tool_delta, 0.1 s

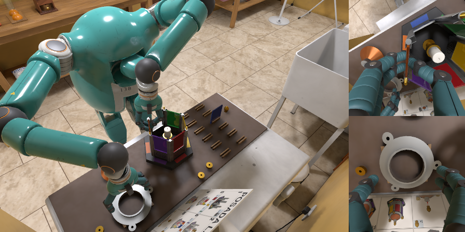R -143 690 287, 0 100 1, 76 -1 64, 104, tips 0 -61 145, 12 60 147, -12 60 147. L -90 615 515, -6 100 -2, 98 7 17, 0, tips 0 8 144, 12 -6 146, -12 -6 146. Base. Camera 777, 0 74 67, 100 0 0

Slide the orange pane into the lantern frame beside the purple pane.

R500500500500500500501t500500501i500500500m500500501 L500500506500500500500t500474482i500523487m500521488 B500500500
